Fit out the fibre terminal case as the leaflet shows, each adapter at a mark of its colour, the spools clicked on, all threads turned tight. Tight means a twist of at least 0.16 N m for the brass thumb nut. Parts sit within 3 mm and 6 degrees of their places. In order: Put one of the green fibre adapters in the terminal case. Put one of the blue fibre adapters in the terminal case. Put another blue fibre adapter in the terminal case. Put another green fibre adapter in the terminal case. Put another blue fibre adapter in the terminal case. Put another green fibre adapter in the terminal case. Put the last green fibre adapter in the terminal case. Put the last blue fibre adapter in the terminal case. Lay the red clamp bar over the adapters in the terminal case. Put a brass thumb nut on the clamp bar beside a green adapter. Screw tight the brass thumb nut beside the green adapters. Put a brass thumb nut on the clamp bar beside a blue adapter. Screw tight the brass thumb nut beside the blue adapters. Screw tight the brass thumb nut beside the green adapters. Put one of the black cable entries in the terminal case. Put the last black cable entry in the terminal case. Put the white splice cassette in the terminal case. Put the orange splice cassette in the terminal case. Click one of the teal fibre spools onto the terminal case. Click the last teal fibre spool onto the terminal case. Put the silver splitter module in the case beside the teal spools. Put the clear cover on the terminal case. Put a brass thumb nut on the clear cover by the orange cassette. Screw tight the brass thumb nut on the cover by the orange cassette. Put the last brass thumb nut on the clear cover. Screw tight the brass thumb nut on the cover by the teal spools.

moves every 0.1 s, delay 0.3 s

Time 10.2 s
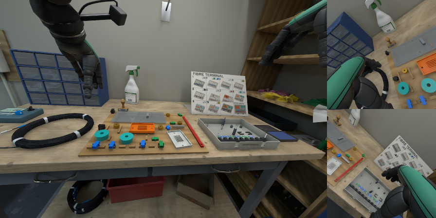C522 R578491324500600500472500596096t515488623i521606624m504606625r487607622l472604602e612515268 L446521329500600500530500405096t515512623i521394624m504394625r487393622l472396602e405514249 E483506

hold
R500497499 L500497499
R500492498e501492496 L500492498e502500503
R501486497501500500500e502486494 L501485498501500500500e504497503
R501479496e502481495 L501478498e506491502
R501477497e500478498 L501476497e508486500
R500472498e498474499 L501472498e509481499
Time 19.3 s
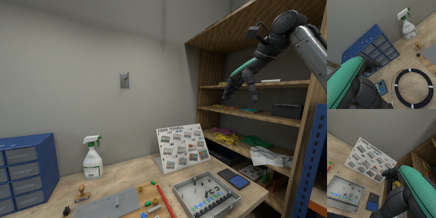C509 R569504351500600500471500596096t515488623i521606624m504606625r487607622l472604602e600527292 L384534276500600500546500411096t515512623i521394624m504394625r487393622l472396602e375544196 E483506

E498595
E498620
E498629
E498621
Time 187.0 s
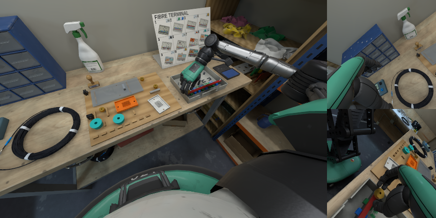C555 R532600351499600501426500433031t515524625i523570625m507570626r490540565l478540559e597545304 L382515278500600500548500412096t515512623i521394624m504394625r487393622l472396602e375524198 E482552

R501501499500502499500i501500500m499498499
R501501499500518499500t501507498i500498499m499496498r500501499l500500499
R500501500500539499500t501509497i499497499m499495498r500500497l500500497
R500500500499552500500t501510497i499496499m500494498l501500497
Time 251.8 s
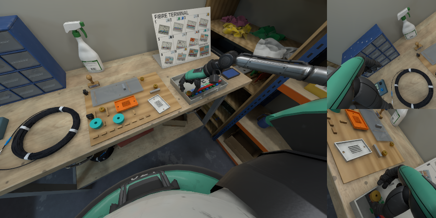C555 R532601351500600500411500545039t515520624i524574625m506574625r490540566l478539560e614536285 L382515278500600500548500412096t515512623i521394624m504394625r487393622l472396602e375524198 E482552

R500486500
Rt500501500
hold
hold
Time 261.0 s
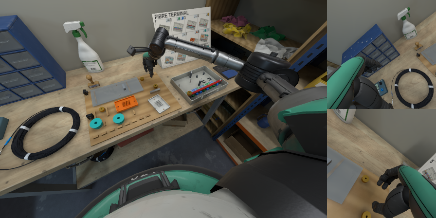C555 R477592376500600499461500592036t515521624i524573625m506572625r490540566l478539560e565548317 L382515278500600500548500412096t515512623i521394624m504394625r487393622l472396602e375524198 E482552

R498513502
hold
hold
hold
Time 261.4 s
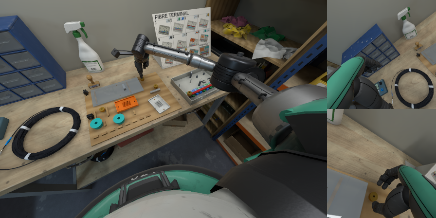C555 R466599381500600500476500597036t515521624i524573625m506572625r490540566l478539560e549550318 L382515278500600500548500412096t515512623i521394624m504394625r487393622l472396602e376524198 E482552

R501506500500502500500
R503512499500504500500
R503513499
R501511500
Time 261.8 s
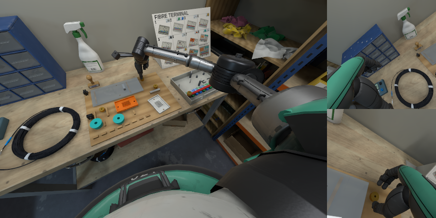C555 R465600381500600500475500597036t515521624i524573625m506572625r490540566l478539560e548550318 L382515278500600500548500412096t515512623i521394624m504394625r487393622l472396602e375524198 E482552

R500510500
R500509499
R500505500
R500502500
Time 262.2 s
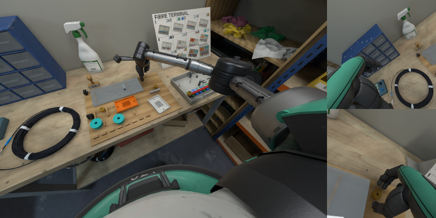C555 R466605381500600500479500598036t515521624i524573625m506572625r490540566l478539560e548552317 L382515278500600500548500412096t515512623i521394624m504394625r487393622l472396602e375524198 E482552

hold
Rt500504500i500498500m500497500
Rt500506500i500492500m500495500
Ri500490500m500495500
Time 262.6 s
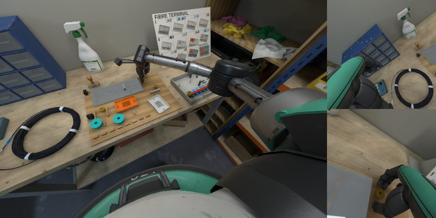C555 R466608381500600500479500598036t515521624i524573625m506572625r490540566l478539560e548553317 L382515278500600500548500412096t515512623i521394624m504394625r487393622l472396602e375524198 E482552

Rt500505500i500496500m500494500
Rt500504500i499496500m500494500
Rt500504500
Rt500507498i499496499m500497498r500500499l501500499
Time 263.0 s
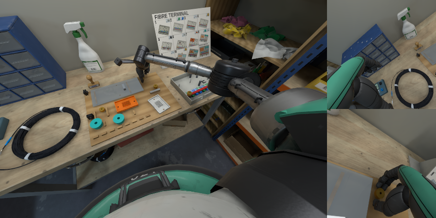C555 R466608381500600500479500598026t515526624i524566625m506568626r490540566l478539560e548554317 L382515278500600500548500412096t515512623i521394624m504394625r487393622l472396602e375524198 E482552

Rt501516495i499492498m499493496r500500497l501500497
R500499500t502520493i499490497m499491496
R500494500t501514495i499493498m500493497r500500497
R500489500t501511497m500493498r500500497l501500497
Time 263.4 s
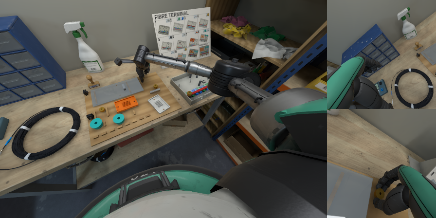C555 R466608381500600500479500598018t515530624i523563625m506564625r490540566l479539560e548553317 L382515278500600500548500412096t515512623i521394624m504394625r487393622l472396602e375524198 E482552

R500486500t500510497
R500487500i499494498r500500497
R500491500m500494498r500500497l500500498
Rt500510497i499495499l500500498
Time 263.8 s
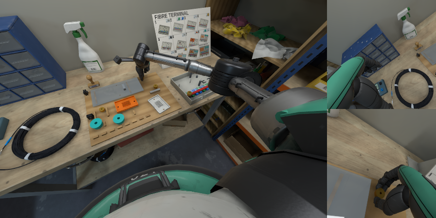C555 R466606381500600500479500598016t516531624i523562625m506564625r490540562l479539557e548553317 L382515278500600500548500412096t515512623i521394624m504394625r487393622l472396602e375524198 E482552

Rr500501497l500500498
Rm500495498l500501498
R502498499t500509498i500496499
R509489499500503500500r499501499
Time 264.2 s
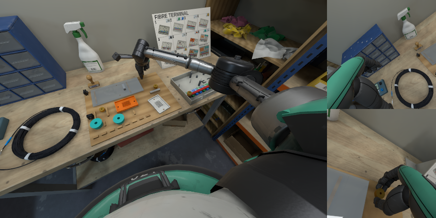C555 R466602381500600500479500598017t515531624i523562625m506563625r491540559l479539553e548552318 L382515278500600500548500412096t515512623i521394624m504394625r487393622l472396602e375524198 E482552

R519480499500507500500t500508498l500501499e515489504
R533481498500512500500t500509498r499501499
R546488498500517500500t501510497r500501499l500501499
R552495497500519500500t501511497i499494498m500494498r500502499
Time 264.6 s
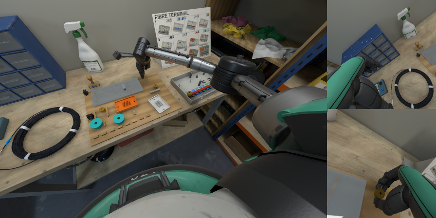C555 R468599381499600500482499598017t515530624i524562625m506563625r490541557l479540552e550551318 L382515278500600500548500412096t515512623i521394624m504394625r487393622l472396602e375524198 E482552

R554498497500519500500t501512497
R554500497500519500500t501511497
R553500498500520500500e531498492
R553500498500520500500i499495499e529496491
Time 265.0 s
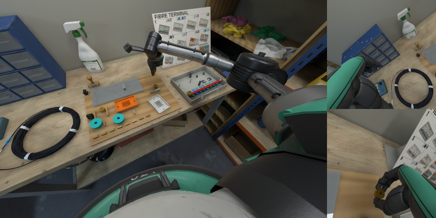C555 R484595381499600502502498600017t515531624i524562625m506563625r490542556l478541551e562549318 L382515278500600500548500412096t515512623i521394624m504394625r487393622l472396602e375524198 E482552

R553500497500520499500t501510497e528496490
R553499497500519499500
R553500497500519500500
R553500498500520500500t500509498i499496498m499495498
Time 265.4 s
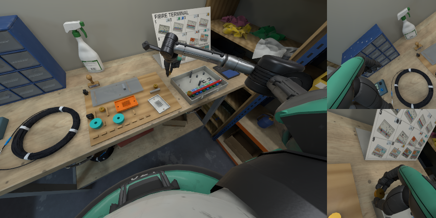C555 R506595380498600503529498596017t515531624i524561625m507563625r490543556l478542551e576548314 L382515278500600500548500412096t515512623i521394624m504394625r487393622l472396602e375524198 E482552

R553500498500520500500
R553500497500519499500
R552498498500519499500t501509498m500496499
R552499497500519499500t501508498e518493488
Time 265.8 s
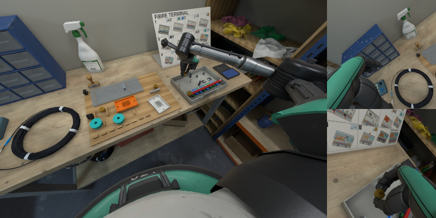C555 R531594380499600504558497582017t515530624i524561625m506563625r490543556l478542551e587547309 L382515278500600500548500412096t515512623i521394624m504394625r487393622l472396602e375524198 E482552

R553499498500520500500e518490488
R553499498501520500500i500496499
R552499498501519499500
R550499497500518499500
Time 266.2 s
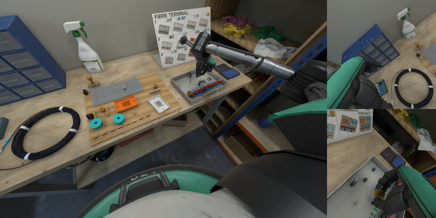C555 R553594379501600505578497563017t515530624i523561625m506563626r490543556l478542551e596546304 L382515278500600500548500412096t515512623i521394624m504394625r487393622l472396602e375524198 E482552

R547499498500517499500t500507498i499497499r500499501l500500501
R538499499500514499500
R527500499500510499500
R514499499500505500500
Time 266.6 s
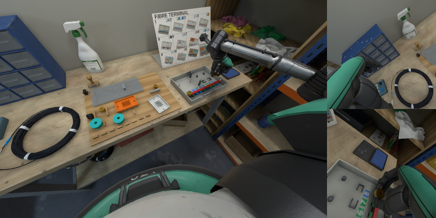C555 R574594378502600505592496540017t515530624i524561625m506563626r490543556l478542551e603543299 L382514278500600500548500412096t515512623i521394624m504394625r487393622l472396602e375524198 E482552

R505499499500502500500
hold
Rt500508498i499496499
Rr500501499
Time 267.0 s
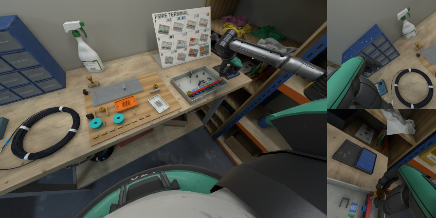C555 R584594378503600505596496528017t515530624i524561625m506563626r490542557l478542552e605542296 L382514278500600500548500412096t515512623i521394624m504394625r487393622l472396602e375524198 E482552

hold
R499499500l500500499
hold
hold
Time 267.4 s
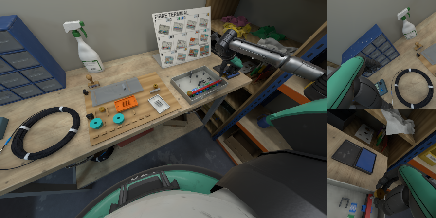C555 R584594378503600505596495528017t515530624i523561625m506563626r490543556l478542552e605542296 L382514278500600500548500412096t515512623i521394624m504394625r487393622l472396602e375524198 E482552

hold
R499503502498501500500
R498507503497501501500
R498507503498501501500
R500505501
R501503500
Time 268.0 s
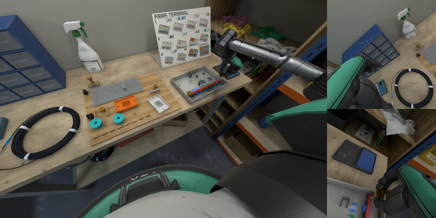C555 R584594378503600504596496527017t515530624i523561625m506563626r490543556l478542551e604542297 L382514278500600500548500412096t515512623i521394624m504394625r487393622l472396602e375524198 E482552

R501503500
R500503500
R500504500
R500504500
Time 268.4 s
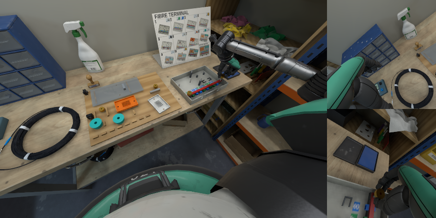C555 R583597379502600502596497527017t515530624i523561625m506563626r490543556l478542551e603543298 L382514278500600500548500412096t515512623i521394624m504394625r487393622l472396602e375524198 E482552

R500504500
hold
hold
hold
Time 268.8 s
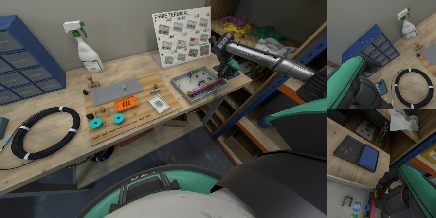C555 R583598379503600502596497527017t515530624i523561625m506563626r490543556l478542551e603544298 L382514278500600500548500412096t515512623i521394624m504394625r487393622l472396602e375524198 E482552

R500502500
R500505500t501506499i500497500m500497499l501500501
Rt500502500i500499500m500499500l501500500
Rt500499500i500501500m500501500l499500500
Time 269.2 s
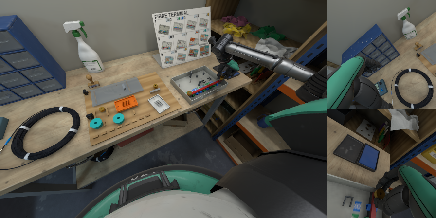C555 R583599379503600502596497527017t515530624i523561625m506563626r490543556l478542551e603544298 L382514278500600500548500412096t515512623i521394624m504394625r487393622l472396602e375524198 E482552

Rt500499500i500502500l499500500
Rt500498500i500502500m500502500
Rt500498500i500503500m500503500l501500500
Rt500495500i500506500m500506500r500499501l501500501
